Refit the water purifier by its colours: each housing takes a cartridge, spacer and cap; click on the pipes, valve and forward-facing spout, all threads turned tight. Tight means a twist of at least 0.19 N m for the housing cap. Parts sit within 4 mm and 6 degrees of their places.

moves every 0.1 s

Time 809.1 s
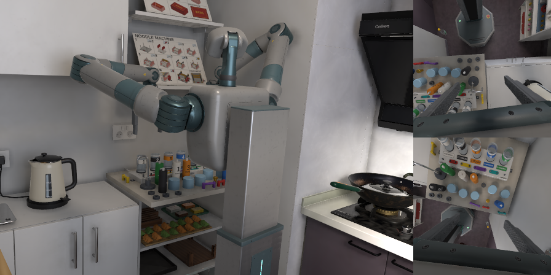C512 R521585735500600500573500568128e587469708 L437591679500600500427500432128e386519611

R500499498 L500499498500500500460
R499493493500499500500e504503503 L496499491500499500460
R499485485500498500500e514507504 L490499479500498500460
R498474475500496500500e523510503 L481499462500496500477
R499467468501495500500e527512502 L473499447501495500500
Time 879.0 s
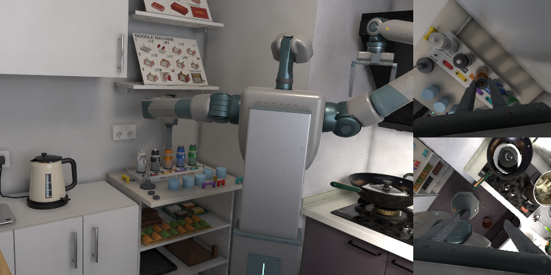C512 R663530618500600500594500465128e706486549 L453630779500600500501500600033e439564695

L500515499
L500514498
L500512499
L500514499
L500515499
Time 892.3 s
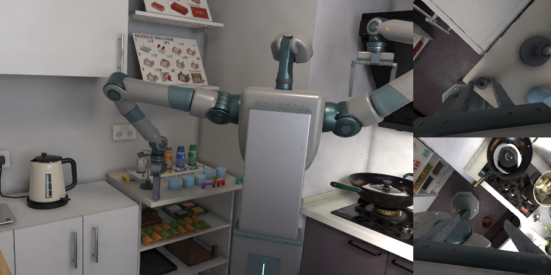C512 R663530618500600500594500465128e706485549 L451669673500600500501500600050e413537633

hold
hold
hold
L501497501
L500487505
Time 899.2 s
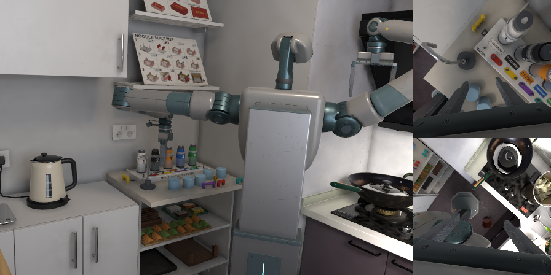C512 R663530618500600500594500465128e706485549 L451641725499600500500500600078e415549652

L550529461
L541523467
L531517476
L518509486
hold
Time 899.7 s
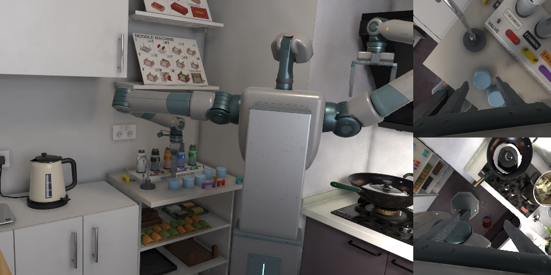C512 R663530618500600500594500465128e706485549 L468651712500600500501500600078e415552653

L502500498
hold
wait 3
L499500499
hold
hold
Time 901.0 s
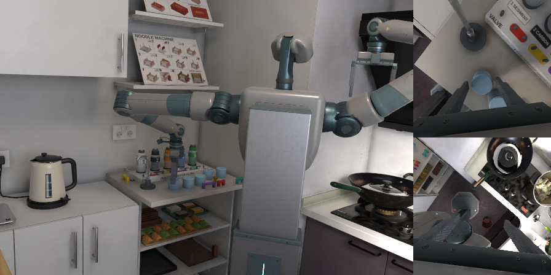C512 R663530618500600500594500465128e706485549 L468661712500600500501500600078e416555656

L500529499
L500519498
L501508499
L501502499500500500466
hold
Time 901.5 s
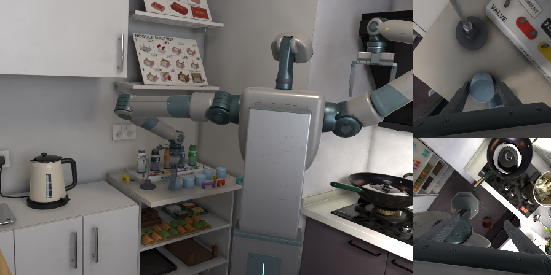C512 R663530618500600500594500465128e706485549 L468668712500600500501500600059e417559658

hold
L500499499
L499497500
L495487503500498500500
L489474508500496500500
L478459516500491501500
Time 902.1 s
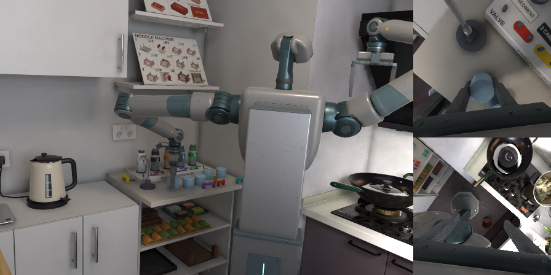C512 R663530618500600500594500465128e706485549 L466665714500600500499500600059e417557657

L468450524500487500500
L461445530500482500500
L457445533500477500500
L455447534500471501500
L454449535501466501500
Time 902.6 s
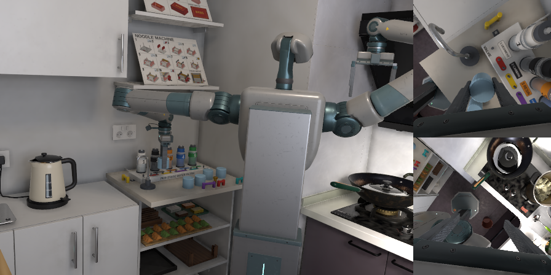C512 R663530618500600500594500465128e706485549 L450642727500600499470501595059e415550653

L452453537501459501500
L449459539501454501500
L447472540500452500500
L448484539500455501500e509513529
L456495533500464501500e510512528
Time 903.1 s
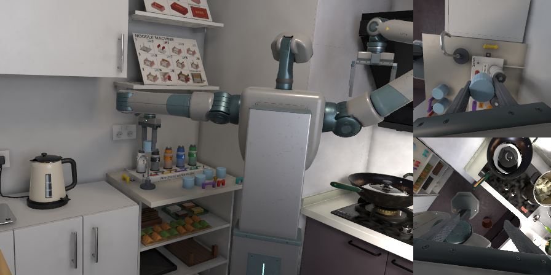C512 R663530618500600500594500465128e706485549 L428627745502600499417502556059e418554661

L467500525500475502500e509507522
L481502513501486502500e506507515
L492501505e502502506
hold
hold
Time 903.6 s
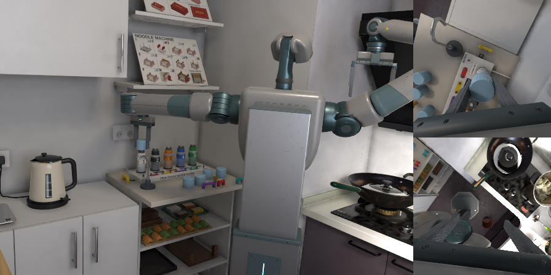C512 R663530618500600500594500465128e706486549 L419627751500600500406500535059e420556666

L501498499500500500500
hold
hold
hold
hold
hold
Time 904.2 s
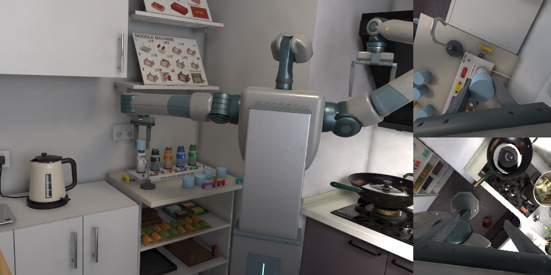C512 R663530618500600500594500465128e706485549 L419627752500600500406500535059e420556667

L501498498
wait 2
L501502499
L502507499
L502518499
L501525499
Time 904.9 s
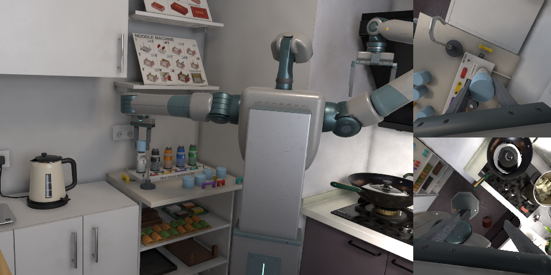C512 R663530618500600500594500465128e706485549 L419630751500600500406500535059e420556667

L501526499
L500521499
L501512499
L501505498500504500500
L501505498500524500500
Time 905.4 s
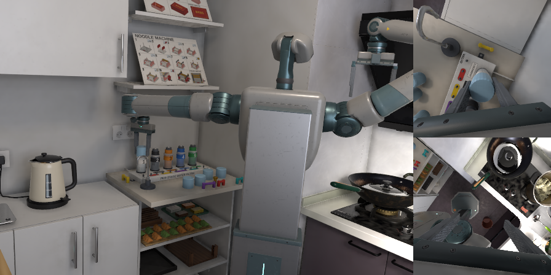C512 R663530618500600500594500465128e706485549 L419637752499600500406499535059e421558668

L500505499500546499500
L500505499500563499500
L500505499499569499500
L501505499499571499500
L501505499499571499500
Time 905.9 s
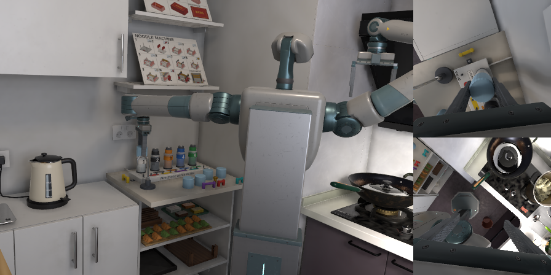C512 R663530618500600500594500465128e706485549 L419637752499600501466499594059e421558667

L501505499499571499500
L501505499499571499500
L502505498499571500500
L502503498499570499500
L502503498499571499500
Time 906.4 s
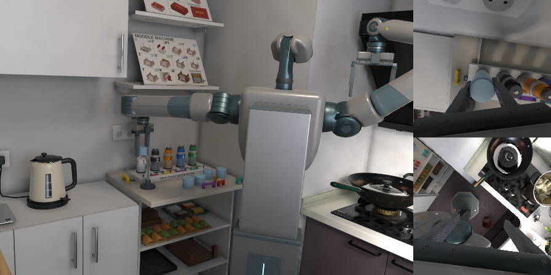C512 R663530618500600500594500465128e706485549 L419638752499600501566500575059e421559667

L502503498499571500500
L502502498499571500500
L502502498499570500500
L502502497499570500500
L502502497499571501500e500498501
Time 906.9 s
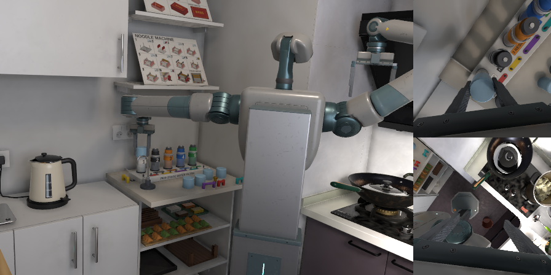C512 R663530618500600500594500465128e706485549 L419638752500600501598500479059e421559667

L502502497499571501500
L502502497499571501500
L502502498499570501500
L502502498499571501500
L502502498500571502500
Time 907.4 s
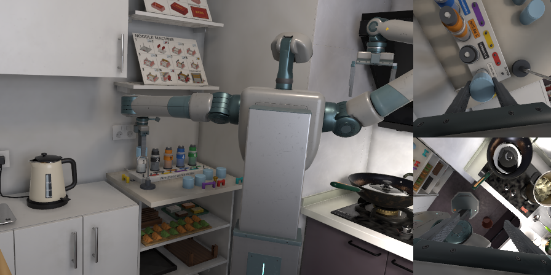C512 R663530618500600500594500465128e706485549 L419638752501600500528500404059e421559667

L502502498500571502500
L502502498500570501500
L502502498500570501500
L502502498501569501500
L502502498501552501500
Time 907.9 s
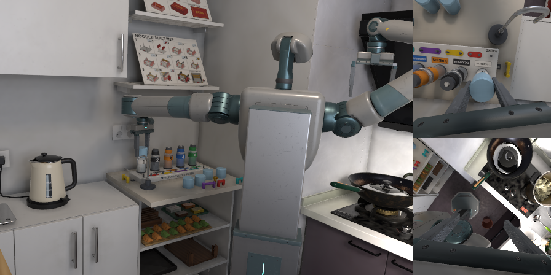C512 R663530618500600500594500465128e706485549 L419638752501600500438500422059e421559668

L502501498501527501511
L502501498501491501500
L502501498501461501500
L500498498501441500500
L501498499501434500500
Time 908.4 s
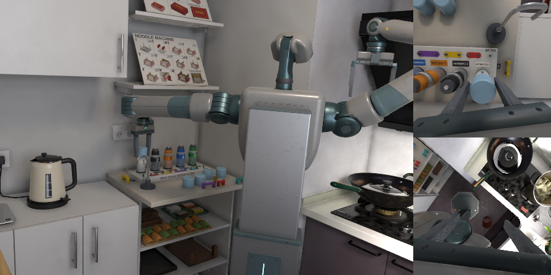C512 R663530618500600500594500465128e706485549 L419639752500600500441500419070e421559667

L501499499500432500500e500496500
L501499499500431500500
L500498499500431500500
L500498499500431500500
L501498499501431500500
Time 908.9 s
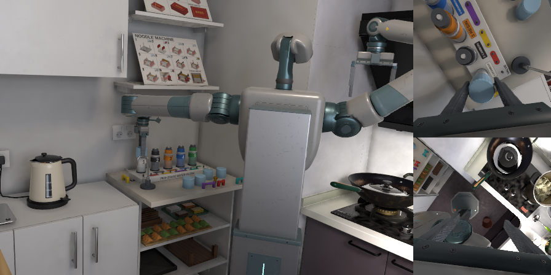C512 R663530618500600500594500465128e706486549 L419639751500600500531500405070e421558668

L501498499501431500500
L501498498501432500500
L501499499500432500500
L501499499500431500500
L501499499500431500500
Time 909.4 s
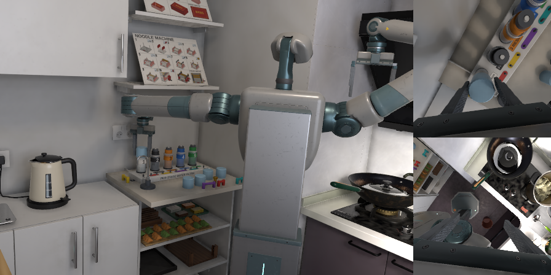C512 R663530618500600500594500465128e706486549 L419639752500600500599500490070e421559667

L501498499500431500500
L501498499501432500500
L501498499501431500500
L500499498500431500500
L500499498500431500500
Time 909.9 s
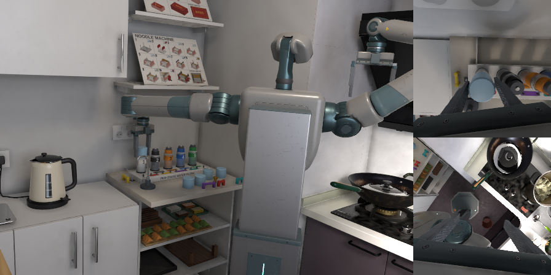C512 R663530618500600500594500465128e706486549 L419639751500600500558500581070e421559667

L501499499500432500500
L501498499500432500500
L501498499500431500500
L501499499500431500500e500497502
L501499499500431500500
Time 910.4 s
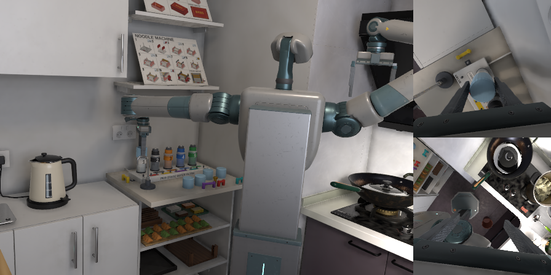C512 R663530618500600500594500465128e706486549 L419639751500600500458500591070e421559667

L500498499500431500500
L501498498500433500500
L501499499500450500500
L501499499500473500500
hold
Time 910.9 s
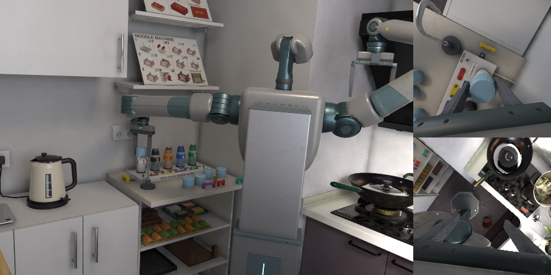C512 R663530618500600500594500465128e706486549 L419639752500600500404500528070e421559667

hold
hold
L501498499500524500486
L501498499500548500500
L503498499500565500500
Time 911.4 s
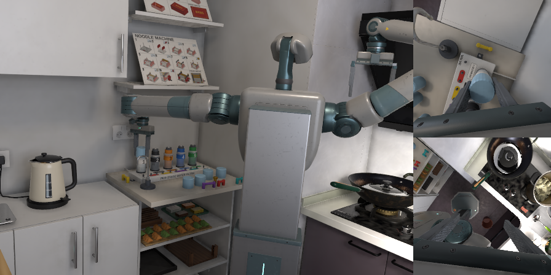C512 R663530618500600500594500465128e706486549 L419639752500600500413500549059e421559667

L503498498500569500500
L503498498500570500500
L503498498500571500500
L503498498500571500500
L503499498500571500500
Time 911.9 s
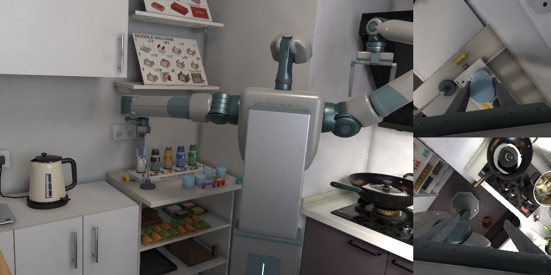C512 R663530618500600500594500465128e706486549 L419639752500600500500500600059e421559667

L503499498500571500500
L503499498500571500500
L503499497500570500500
L503499497500570500500
L503499497500570500500
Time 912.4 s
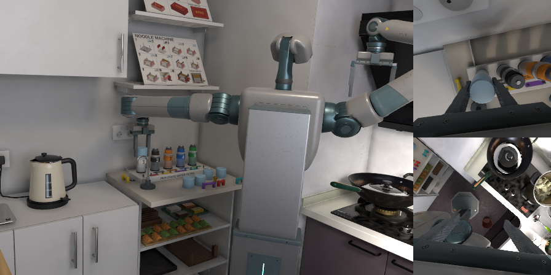C512 R663530618500600500594500465128e706486549 L419639752500600500582500558059e421559667

L503499497500571501500e500497501
L502499497500571501500
L502498497500571501500
L502498497500571501500
L502498497500570501500
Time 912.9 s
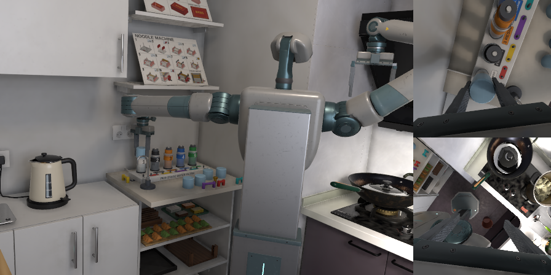C512 R663530618500600500594500465128e706486549 L419639752500600500585500447059e421559668

L502498497500570501500
L501498497500570500500
L501498497500571500500
L501498497500571501500
L501499498500571501500
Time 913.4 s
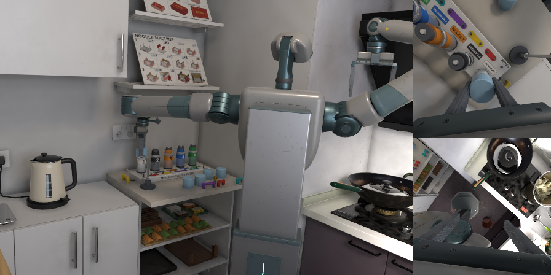C512 R663530618500600500594500465128e706486549 L419640752500600500494500400059e421559667

L501499498500570500500
L501499498500570500500
L501499498500570500500
L501498498500570500500
L502498498500554500500
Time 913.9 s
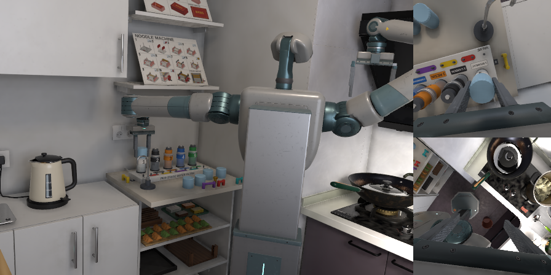C512 R663530618500600500594500465128e706485549 L419640752500600500410500457059e421559667

L502498498500530500511
L502498498500494500500
L501498499501463500500
L500499499501442500500e499496501
L500499499500433500500
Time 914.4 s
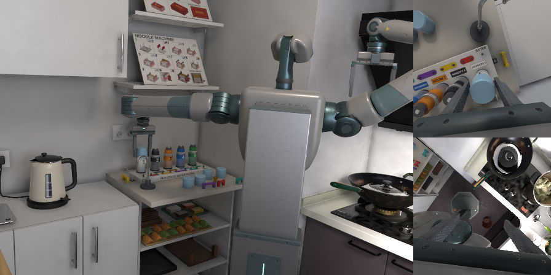C512 R663530618500600500594500465128e706486549 L419640751500600500415500447070e421559667

L500498499500430500500
L501498499500430500500
L501498499500430500500
L501498499500430500500
L501499499500430500500
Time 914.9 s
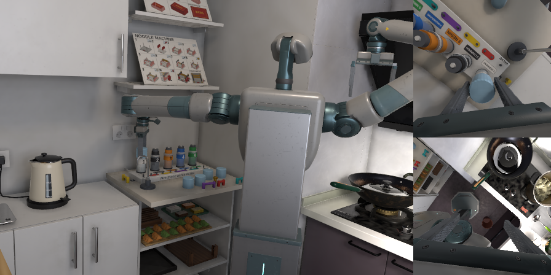C512 R663530618500600500594500465128e706486549 L419639752500600500506500400070e421559668

L501499499501430500500
L501499499501430500500
L500498498501430500500
L501498498500431500500
L501498498500431500500
